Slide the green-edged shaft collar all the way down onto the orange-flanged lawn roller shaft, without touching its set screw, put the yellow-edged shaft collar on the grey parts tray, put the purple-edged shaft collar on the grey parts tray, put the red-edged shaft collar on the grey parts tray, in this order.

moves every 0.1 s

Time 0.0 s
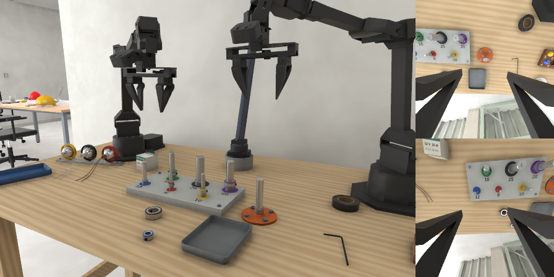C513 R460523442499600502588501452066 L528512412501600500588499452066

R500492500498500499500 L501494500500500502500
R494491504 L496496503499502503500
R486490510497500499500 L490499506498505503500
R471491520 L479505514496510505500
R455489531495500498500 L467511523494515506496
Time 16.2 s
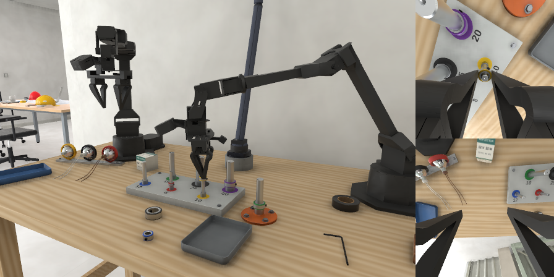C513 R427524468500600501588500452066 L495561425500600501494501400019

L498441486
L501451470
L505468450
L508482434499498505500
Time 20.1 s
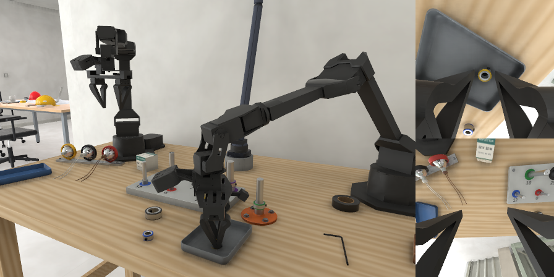C513 R427524468500600501588500452066 L502578376500600501495501400030

L494454502498500505503
L497444511
L499439523498500506504
L502443539
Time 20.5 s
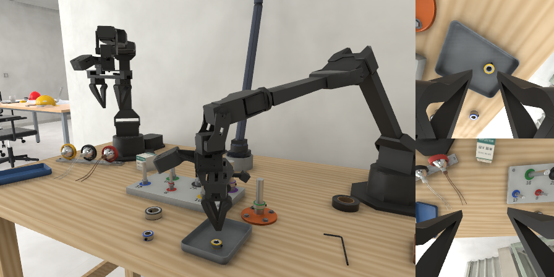C513 R427524468500600501588500452066 L502568379499600501496501400036

L506449552499501503504
L508453560
L510456562499501503504
L511459562
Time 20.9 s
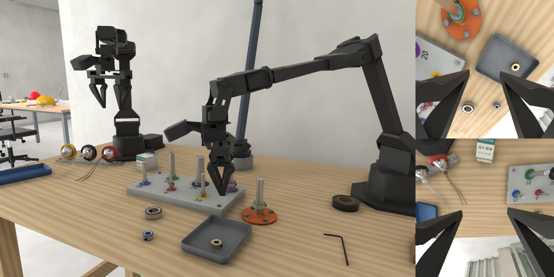C513 R427524468500600501588500452066 L505558397499600501496501400044

L512462562500501503504
L512465563
L513467564500501503503
L513471564
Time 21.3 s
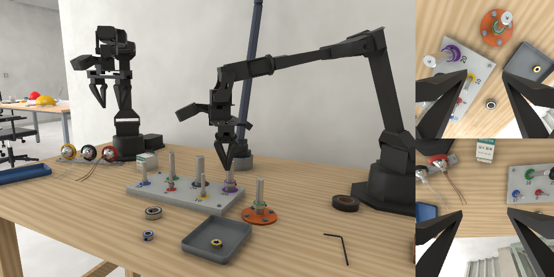C513 R427524468500600501588500452066 L509552414499600501496501400051

L513476563500501503503
L511484555500501504500
L508495545500501504496
L503516528500500503500
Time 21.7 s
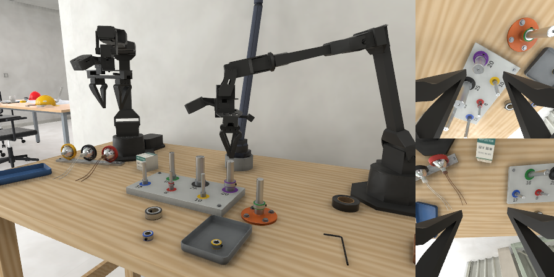C513 R427524468500600501588500452066 L513551434499600501495501400050

L499537514500500501494
L497547504
L497550500
L498537500
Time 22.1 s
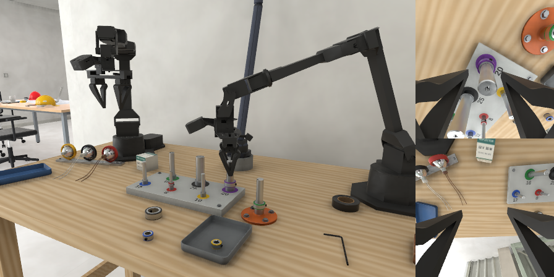C513 R427524468500600501588500452066 L513565437499600501495501400048

L499523500
L500513499
L500508499
hold
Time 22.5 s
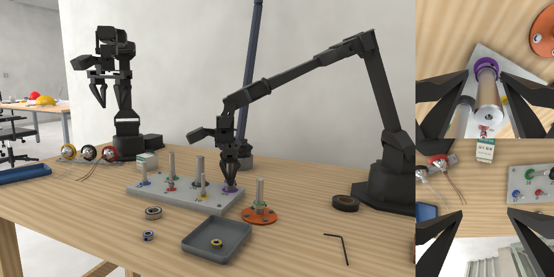C513 R427524468500600501588500452066 L513571437499600501495501400048

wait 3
L499498499500500501460
L499498499500500501460
L498498499500500501460
L498498499
hold
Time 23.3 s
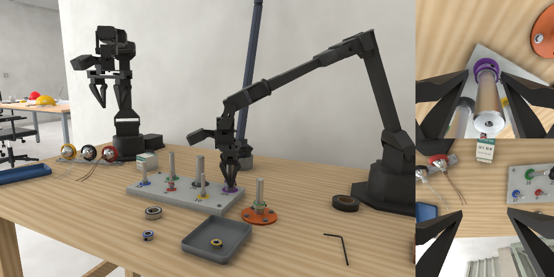C513 R427524468500600501588500452066 L513571437499600501495501400048

hold
L498497499500500501460
L498497501500500501466
hold
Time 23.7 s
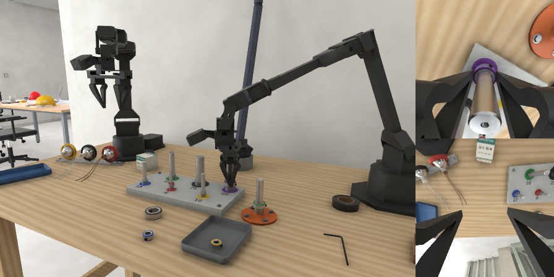C513 R427524468500600501588500452066 L513572436499600501495501400031

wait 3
L496479501500500503500
L493461500500500505500
L493444499
L494432500
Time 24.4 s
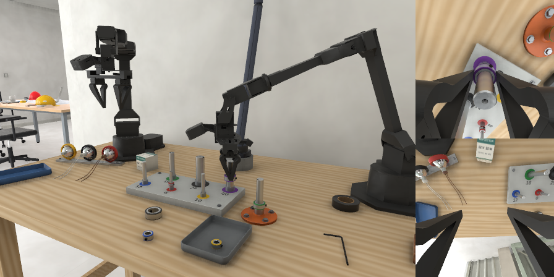C513 R427524468500600501588500452066 L513567436500600501495501400031

L495427500
L496429499
L496440489
L495454475
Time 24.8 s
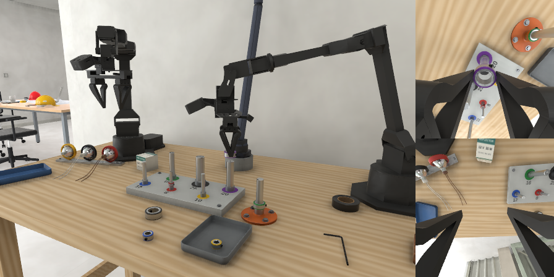C513 R427524468500600501588500452066 L513550435499600501495501400031

L494474457
L493490442
L492503436499499504500
L491513434499499503500
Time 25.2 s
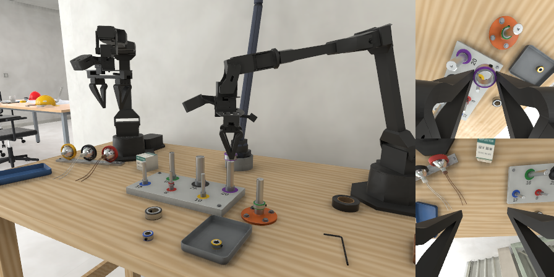C513 R427524468500600501588500452066 L512549418498600501494501400031

L491521436
L492524437
L492525438499499502500
L492526440
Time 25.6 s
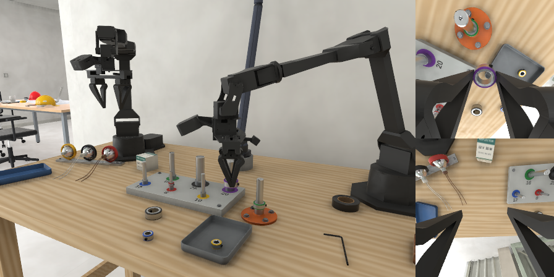C513 R427524468500600501588500452066 L510559399499600501494501400031

L492526445
L492524453
L494521467499499502500
L496516482499500501500
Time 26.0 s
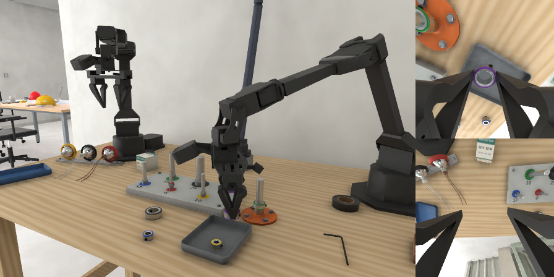C513 R427524468500600501588500452066 L510569385499600501495501400031

L496508492
hold
hold
hold
L495500499
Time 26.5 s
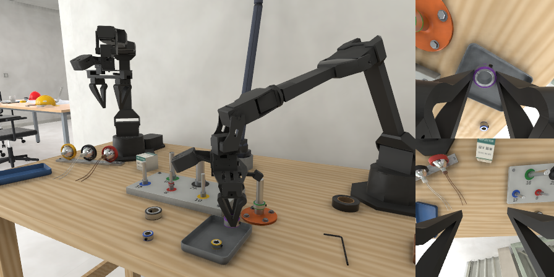C513 R427524468500600501588500452066 L510572384500600501495501400031

L494505500
L494511501
L495514502
L497514502
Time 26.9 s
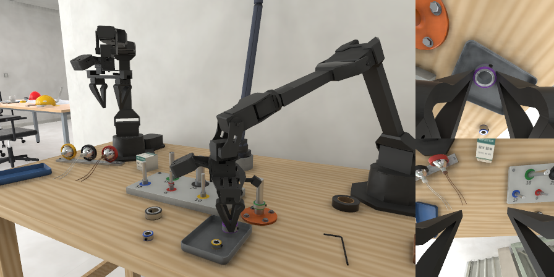C513 R427524468500600501588500452066 L509575384499600500495500400031

L498512501
L499507500
hold
hold
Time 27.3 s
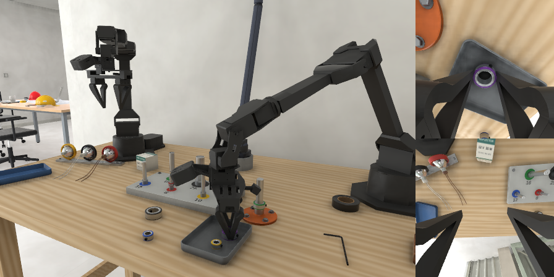C513 R427524468500600501588500452066 L509579384499600500495500400031

L496490498499500502500
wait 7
L496490498499500503511
hold
hold
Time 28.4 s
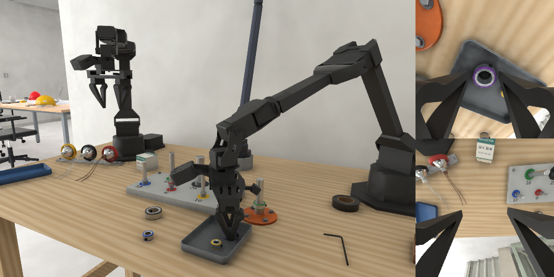C513 R427524468500600501588500452066 L509579384499600500495500400041

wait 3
L494473498499500503500
L491456498498500505500
L485444507498500508500
L478438519498500511500
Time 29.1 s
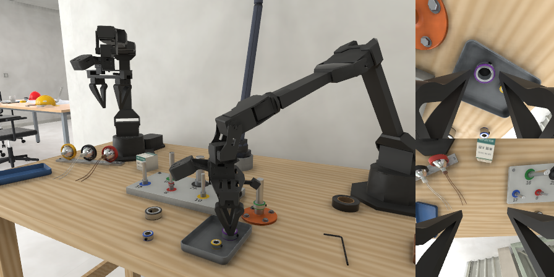C513 R427524468500600501588500452066 L508574384499600500495500400042

L469441535499500513500
L462446548500501513497
L458452554500501514497
L457458556500501514500
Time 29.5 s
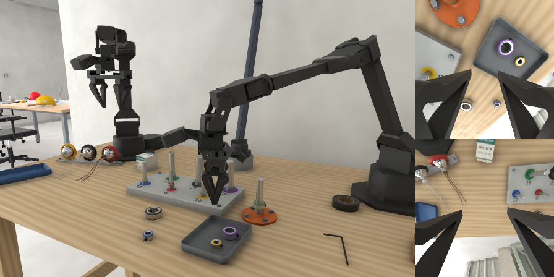C513 R427524468500600501588500452066 L499563397491600501496501400039

L458462555500501514500
L457467553500501513500
L457473554501501512500
L458482555501501511500
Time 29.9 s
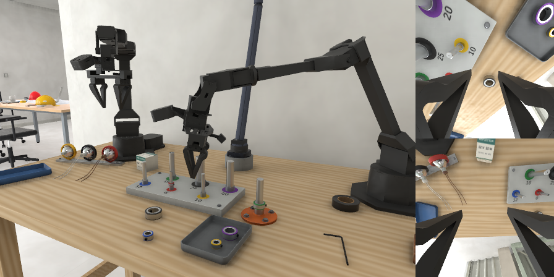C513 R427524468500600501588500452066 L487555414480598502495501400039

L459487555501501510500
L460490554501500510500
L464495547500500510500
L470502538500500509495
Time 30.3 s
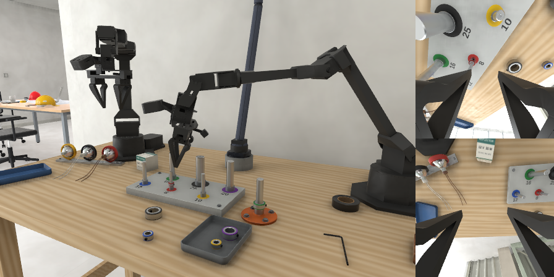C513 R427524468500600501588500452066 L476555431472596503495502400039

L480515525
L490525513500501504497
L496527505
L500526501
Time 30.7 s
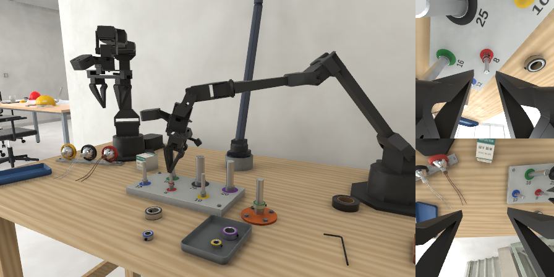C513 R427524468500600501588500452066 L472563438468595503495502400032

L500517500
L499511500
L499507500
L498504500
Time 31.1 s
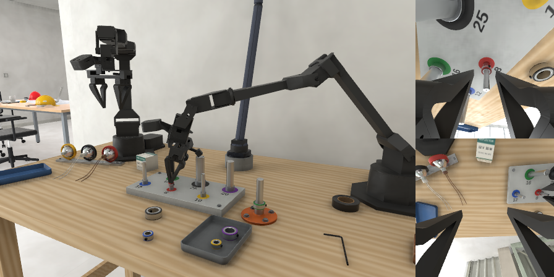C513 R427524468500600501588500452066 L473569438468595503495502400032

L498501500
hold
hold
L498496500
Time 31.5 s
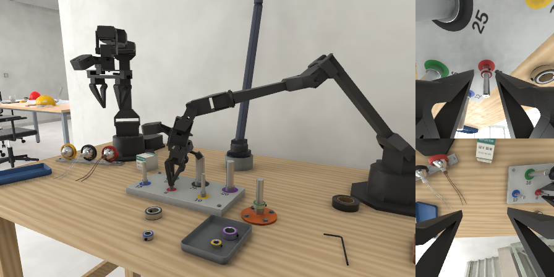C513 R427524468500600501588500452066 L472571438468595503494502400032

L498496500500500501468
hold
hold
hold
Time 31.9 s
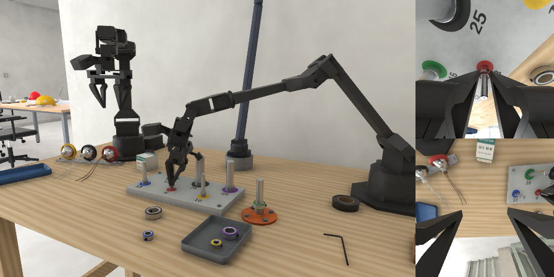C513 R427524468500600501588500452066 L473571437469595503495502400015

hold
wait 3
L496471501500500504500
L495449500500500506500
L495430500
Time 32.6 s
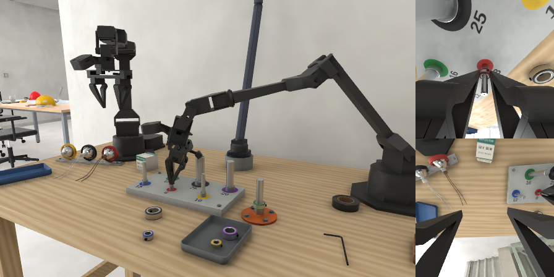C513 R427524468500600501588500452066 L473569437469595503495502400015

L497417499500500507500
L503425489
L510442477500500506500
L519462458
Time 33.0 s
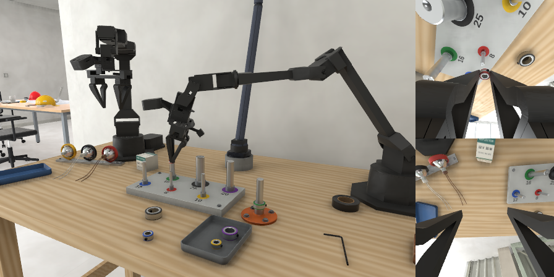C513 R427524468500600501588500452066 L474554435467594503493501400015

L527479443
L530487436500498504500
L530491436
L530494439
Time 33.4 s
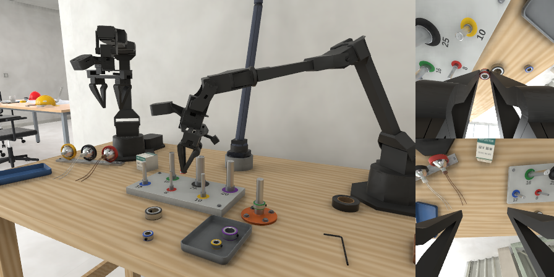C513 R427524468500600501588500452066 L484556415468595503494501400015

L530497441499499505500
L529501441
L528506441499498504500
L525514448499498503500
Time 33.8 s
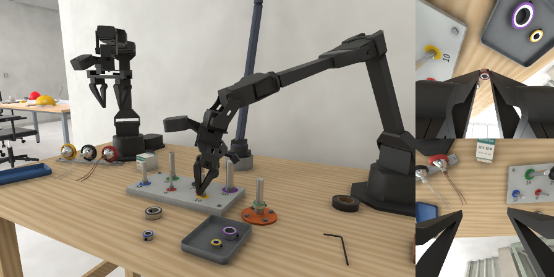C513 R427524468500600501588500452066 L494563396468595503494501400015

L522521458500498501500
L515519471
L509515483
L504510491
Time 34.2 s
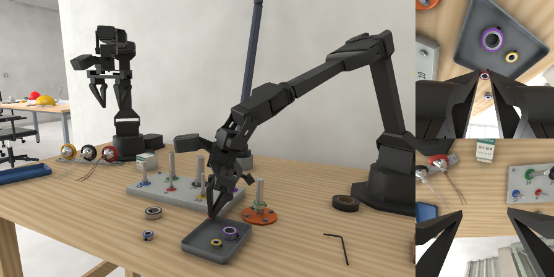C513 R427524468500600501588500452066 L499570386468595502495501400015

hold
hold
L499497499
L499497499
L499501499500500500500
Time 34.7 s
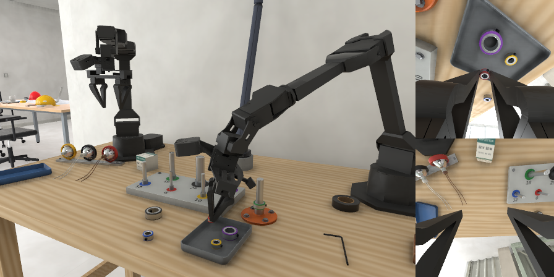C513 R427524468500600501588500452066 L499571386468595502495501400015

L498506500
L497512500499501499500
L495514499499501499500
L495515500
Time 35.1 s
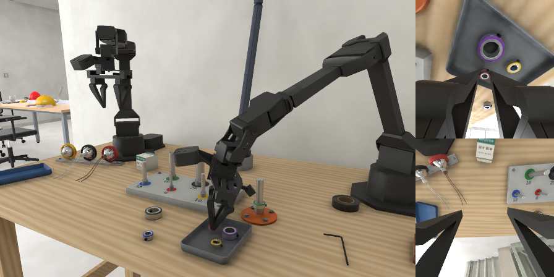C513 R427524468500600501588500452066 L500576386471596503495502400015

L495511501
L494504500499500502500
hold
L497499501
hold
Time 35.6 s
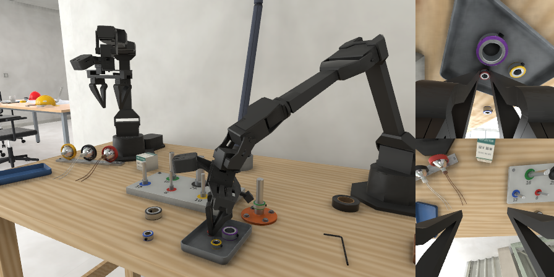C513 R427524468500600501588500452066 L499578386470596502495501400015

L496490498499500502500
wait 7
L496490498499500503511
hold
hold
hold
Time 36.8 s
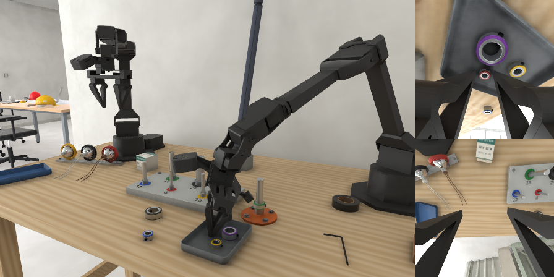C513 R427524468500600501588500452066 L499578386470595502495501400026

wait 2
L494473498499500503500
L492455498498500505500
L494433499
L499415500497500507535
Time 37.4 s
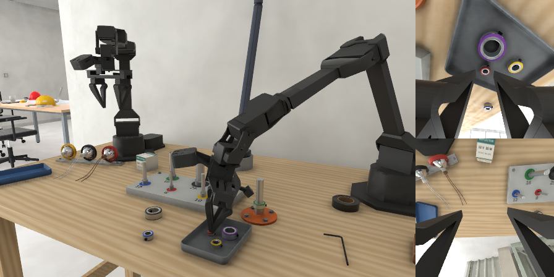C513 R427524468500600501588500452066 L499574386471596503495502400026

L509414504498500505500
L518423506498500504536
L520439506
L518454504
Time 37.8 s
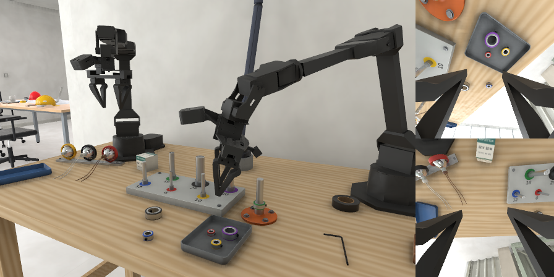C513 R427524468500600501588500452066 L503554388469595502495501400056

L513470502
L507479500499499502500
hold
hold
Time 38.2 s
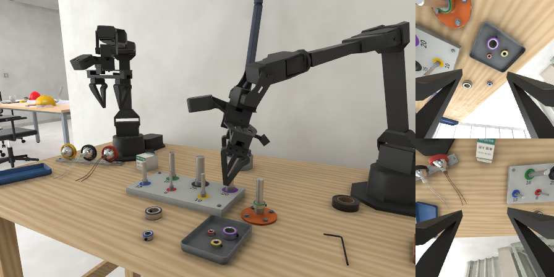C513 R427524468500600501588500452066 L506550389470595502495501400065

hold
L500484498
hold
hold
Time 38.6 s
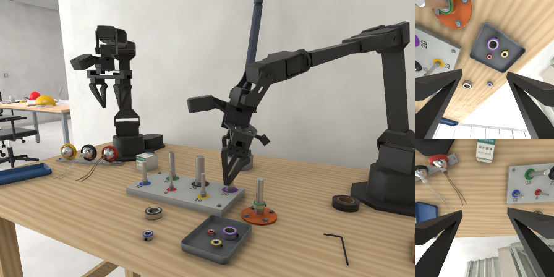C513 R427524468500600501588500452066 L507550389470595502495501400065

hold
hold
hold
hold
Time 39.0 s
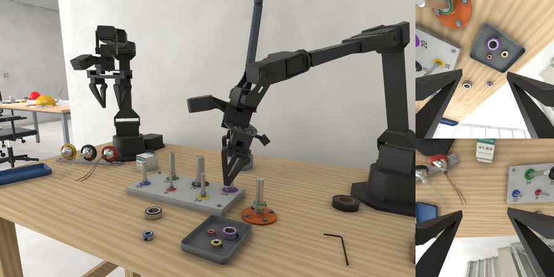C513 R427524468500600501588500452066 L507550389470595502495501400065

done
